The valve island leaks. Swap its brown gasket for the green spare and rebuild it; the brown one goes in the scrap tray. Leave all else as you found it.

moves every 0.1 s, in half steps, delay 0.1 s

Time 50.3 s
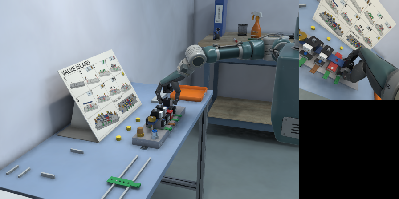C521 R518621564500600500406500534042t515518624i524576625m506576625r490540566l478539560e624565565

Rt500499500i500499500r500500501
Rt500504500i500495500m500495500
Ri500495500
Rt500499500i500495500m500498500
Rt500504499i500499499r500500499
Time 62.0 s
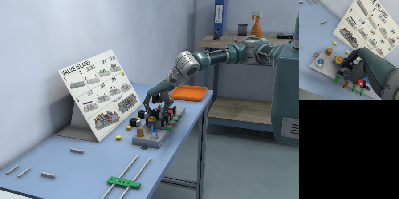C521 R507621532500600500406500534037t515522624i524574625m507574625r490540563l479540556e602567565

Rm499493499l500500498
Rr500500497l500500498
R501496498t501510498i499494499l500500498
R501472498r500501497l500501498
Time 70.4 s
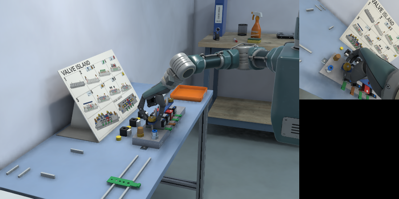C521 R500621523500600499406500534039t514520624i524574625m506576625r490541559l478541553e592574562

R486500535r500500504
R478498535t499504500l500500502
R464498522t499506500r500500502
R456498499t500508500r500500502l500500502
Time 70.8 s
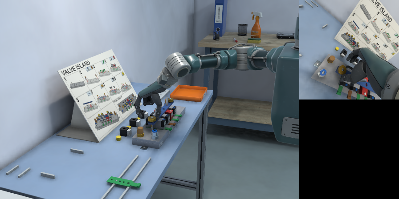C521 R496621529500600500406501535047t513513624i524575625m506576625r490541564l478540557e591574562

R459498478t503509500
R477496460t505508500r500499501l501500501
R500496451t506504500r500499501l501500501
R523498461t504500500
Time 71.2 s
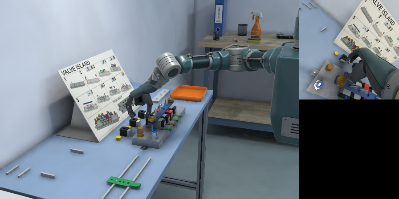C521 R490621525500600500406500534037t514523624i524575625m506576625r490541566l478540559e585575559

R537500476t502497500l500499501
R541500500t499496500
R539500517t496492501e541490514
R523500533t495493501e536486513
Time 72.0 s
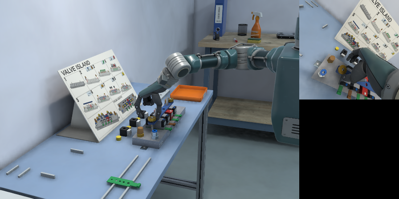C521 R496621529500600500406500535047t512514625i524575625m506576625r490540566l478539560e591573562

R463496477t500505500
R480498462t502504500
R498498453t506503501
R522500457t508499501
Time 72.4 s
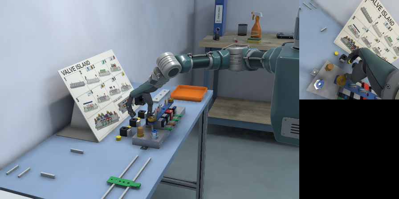C521 R490621524500600500406500534036t509524623i524575625m506576625r490540566l478539560e585574559

R540500471t508495501
R547502496t505491501
R542500518t501490501
R524502535t497491501
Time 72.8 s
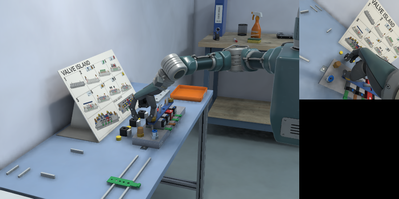C521 R497620522500600500406500534040t522520624i524575625m506576625r490540566l478539560e590574561

R505502544t494493500
R483500539t493498500e505490503
R465498525t493504500
R457498501t495508500
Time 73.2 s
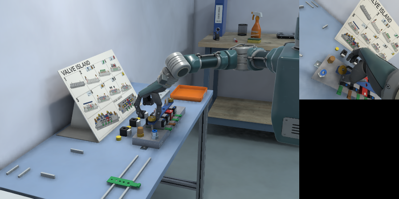C521 R496621529500600500406500534052t514508625i524575625m506576625r490540566l478539560e591573562

R461498477t499511500
R477498460t503511500
R498498451t508508500
R522500457t509502500
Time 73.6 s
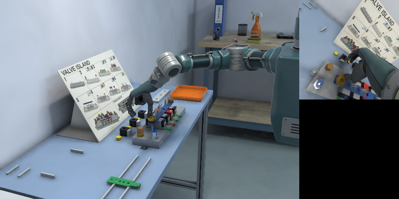C521 R490621525500600500406500534038t508523624i524575625m506576625r490540566l478539560e585574559

R540500471t508497500
R547502496t505493501
R542502518t502490501
R524500535t497490501
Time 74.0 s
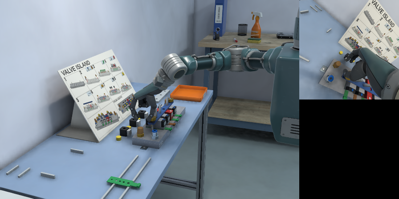C521 R497620522500600500406500534037t522523624i524575625m506576625r490540566l478539560e590574561

R505502544t494492501
R481500540t491497501e505490503
R463500526t491504500
R457498501t494508500
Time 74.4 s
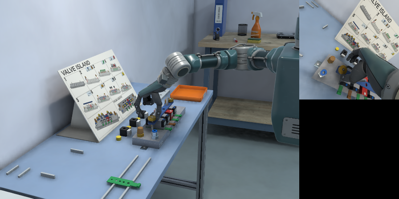C521 R497620529500600500406500534052t516508625i524575625m506576625r490540566l478539560e591573562

R461498477t499511500
R477496460t503510500
R498498451t507508500
R522500457t509502500
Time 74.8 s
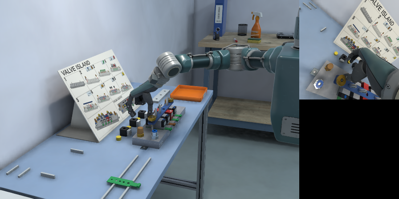C521 R490620524500600500406500534036t509525623i524575625m506576625r490540566l478539560e585574559

R540500471t508497501
R545500497t506493501
R542500518t501490501
R524502535t498490501
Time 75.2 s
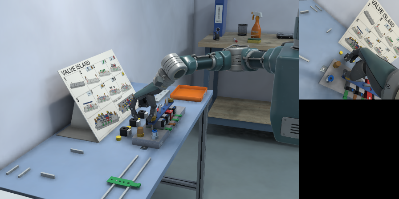C521 R497620522500600500406500534037t522523624i524575625m506576625r490540566l478539560e590574561

R505502544t495492501
R481502540t492497500
R465500525t492504500e483494496
R457498501t495508499
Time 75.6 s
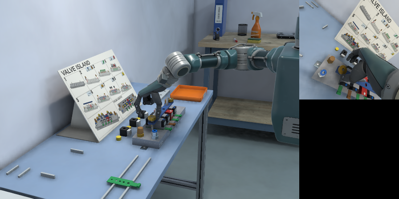C521 R497620529500600499406500534052t516509625i524575625m506576625r490540566l478539560e591573561

R461496477t499510499
R477496460t503510500
R498498451t507508500
R522500457t508502501
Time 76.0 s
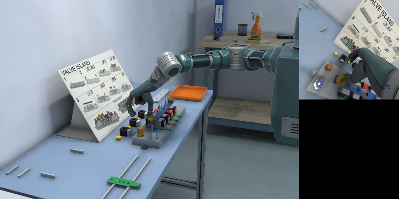C521 R490620524500600500406500534036t509525623i524575625m506576625r490540566l478539560e585574559

R540502471t508497501
R547502496t505493501
R541500516t501493501
R533498514t498494501
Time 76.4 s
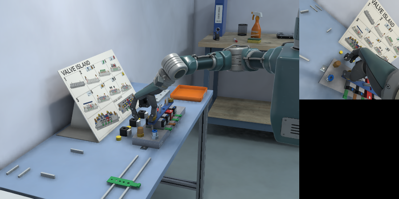C521 R497620521500600500406500534039t520521624i524575625m506576625r490540566l478539560e590574561

R528498503t496497500
R517500494t497499500
Rt497501500
hold
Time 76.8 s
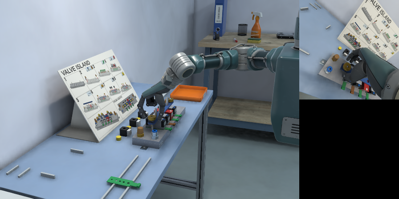C521 R502620522500600500406500534043t516517625i524575625m506576625r490540566l478539560e593574562

R501498498
hold
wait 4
R501496498t500505500i500496500m500495500
hold
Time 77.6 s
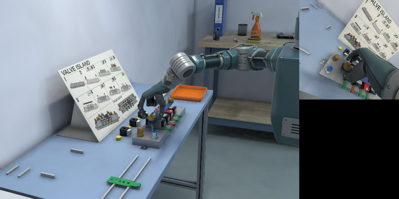C521 R502620522500600500406500534040t515519625i524575625m506575625r490540566l478539560e593574562

R501496498t500505500i500496500m500495500
Rt500505500i500496500m500495500
Rt500505500i500496500m500495500
Rt500505500i500496501m500495500
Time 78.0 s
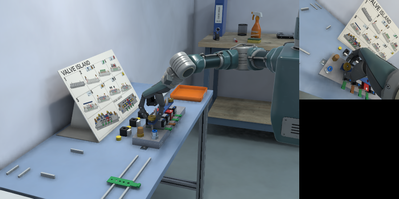C521 R502619522500600500406500534029t515525625i524570625m506569625r490540566l478539560e593574562

Rt500505500i500496501m500498500
Rt500502500i500495500m500500499
Ri499498499m500499499
Rt500507498i499496499m500495499r500500499l501500499
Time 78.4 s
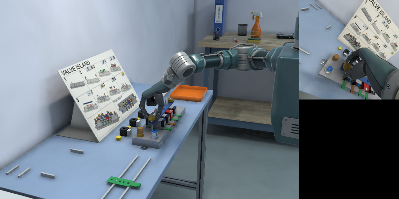C521 R502619522500600500406500534024t515527625i524566626m506568625r490540566l478539560e593574562

Rt501512497i499494499m500493499r500500497l501500497
R501498496500498500500i499494499
R501498496500484500500i499494498r500500497l501500497e509488504
R501496498502470500500t501510497r500500497l501501497
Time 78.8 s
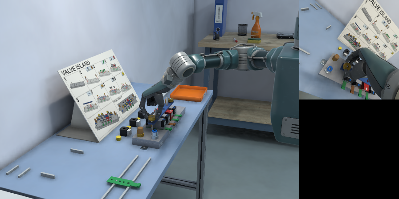C521 R502619522500600500405500530022t515529625i524565626m507566626r490540563l479539557e594573562

R501494498502462501500
R501492496500464502500r500500497l500500498
R501486498m499494498r500501497l500500498
R501482498500500500500
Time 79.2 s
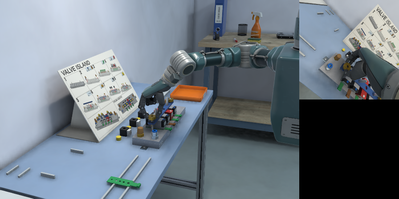C521 R502618522500600500400500508022t515528624i524565625m506566626r490540560l479539554e598571563

R501480498500512500500
R501482496500516500500r500501498l500501499
R501488498500512500500
hold
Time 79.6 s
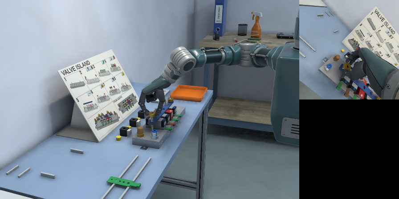C521 R502615522500600500401500517022t515529624i524565625m506566626r490541557l479540552e596570563

Ri499495499r500501499l500501499
hold
R501498496
R501494496t500510498r499501499
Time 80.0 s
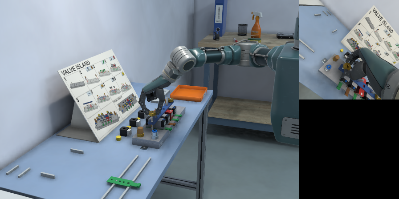C521 R502615522500600500402500517022t515529624i524565625m506566626r490542557l478541551e596570563

R497488495
R474478488500502500500
R448474476500506500500t500512497
R421494465500510500500t501513496i499494498m500493497
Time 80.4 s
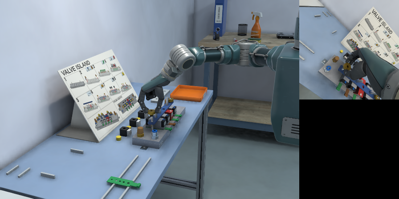C521 R497611520500600500402500519022t515528625i524565625m506566626r490543556l478541551e590570562

R407524460500512500500t501515496i499493498
R405552460500512500500e407526454
R412566463502514500500e417528451
R424576468500514502500e429534450
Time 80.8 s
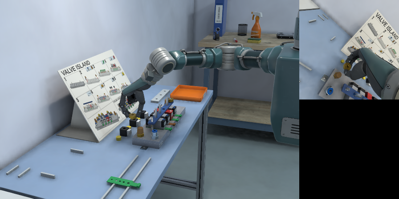C521 R480618514501600499404501526021t515529624i524565625m506566625r490543556l478541551e570574553

R437584473500514502500
R461578483
R479562489500504502500
R493540496
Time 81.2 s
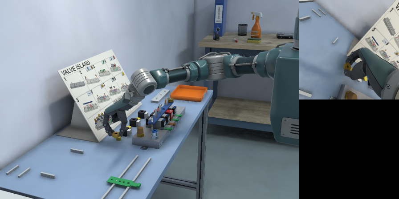C521 R468636509501600500406501534021t515529624i524565625m506566625r490543556l478541551e562581545

R499522496t501511497i499495499m500494498
Rt500504499i500498499m500498499
R501504498t500499500i500501500m500501500
Rt500499500i500501500m500501500
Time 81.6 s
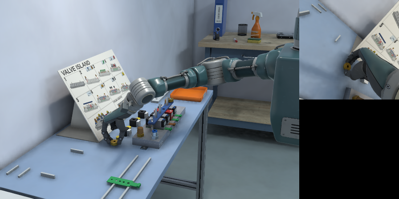C521 R468639509500600500406500534023t515528624i524565625m506566625r490543556l478541551e562583544

Rt500498500i500502500m500502500
Rt500498500i500503500m500502500
Rt500494500i500506500m500506500r500499501l500499501
Rt500492500i500507500m500507500r501497503l500499504
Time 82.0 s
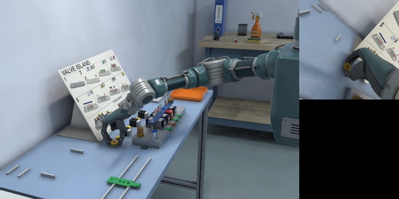C521 R468639509500600500406500534028t515526625i524569625m506569626r490543556l478541551e562583544

Rr500498506l500499503
R502490500m501503500l501499506
R502468500r500500503l501499504
R507444504r500500502l501499504
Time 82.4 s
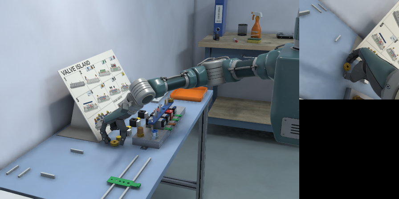C521 R468638509500600500406500534041t514518625i524575625m506575626r490540562l478540556e562582545

R522428521r500500502e517462525
R537424540r500500502e537458538
R550432559r500500502l500500501e555464546
R558442566r500500502e565472545
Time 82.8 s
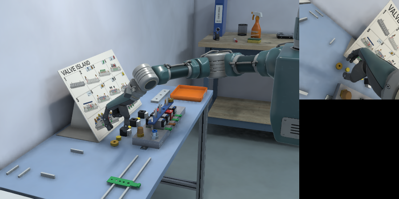C521 R473623515500600500406500534042t514518625i524575625m507576626r490540564l479539559e570575552

R562450573e573476543
R562454573e576474540
R563458575
R565458574
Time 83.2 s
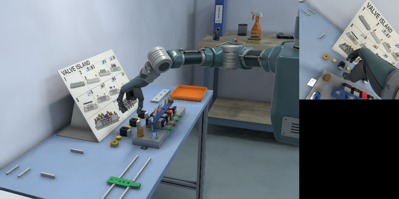C521 R485613531500600500406500534042t514518625i524575625m507576626r490540566l478539560e586569560

R565464576
R566470578
R566478580
R568486580
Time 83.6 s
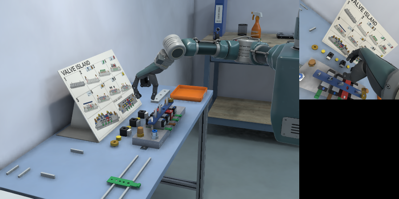C521 R500606549500600500406500534042t514518625i524575625m507576626r490540566l478539560e603566565

R570492579e586482507
R568498580
R564514579
R557536568
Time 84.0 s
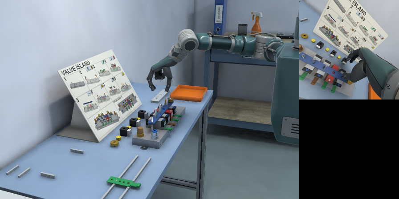C521 R514606566500600500406500534042t514518625i524575625m507576626r490540566l478539560e620564565

R542560549
R526568528
R511558512
R502538501
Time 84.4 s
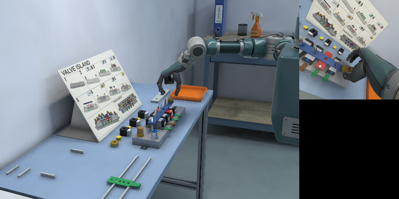C521 R521618574500600500406500534042t514518625i524575625m507576626r490540566l478539560e627566565

R501518498
hold
hold
hold
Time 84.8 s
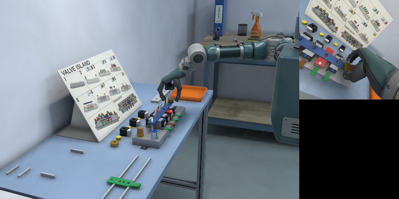C521 R521621574500600500406500534042t514518625i524575625m507576626r490540566l478539560e627566565

hold
R490498501
R481500507
R480500520
R486498533
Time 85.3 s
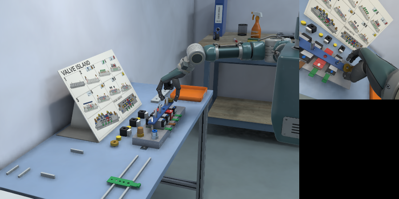C521 R518621575500600500406500534043t515517625i524575625m507576626r490540566l478539560e624567565

R477496531t501503500
R463496518t501505500
R457498494t502507499
R462496475t503507499
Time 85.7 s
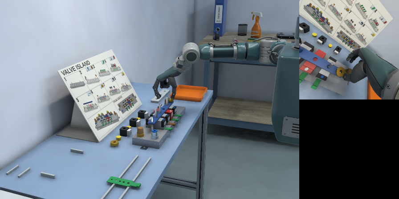C521 R512621581500600500406500534045t511515624i524575625m507576626r490540566l478539560e617568565

R479496458t506507500
R500498451t507502500
R524500459t505499501
R540500477t502497500
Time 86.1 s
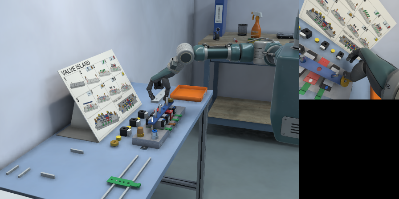C521 R511621573500600500406500534038t517522624i524575625m507576626r490540566l478539560e617569565

R541500500t499497501
R536500518t497495500
R519498534t495496500e518488499
R503498545t493497500
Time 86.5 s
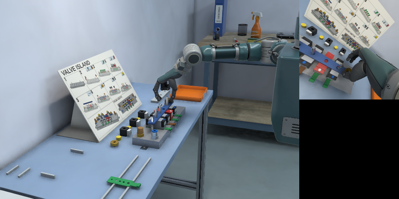C521 R517621574500600500406500534042t520518625i524575625m507576626r490540566l478539560e623567565

R478496537t493501500
R462498520t494505500
R457498494t498505500
R462496475
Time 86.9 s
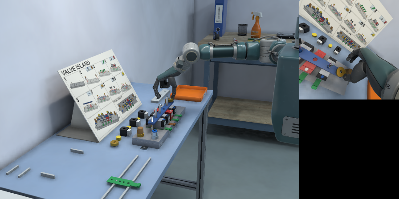C521 R513621581500600500406500534044t511516625i524575625m507576626r490540566l478539560e617568565

R481496459t503504500
R502496452t507502500
R524498457t508498500
R541502473t507494501
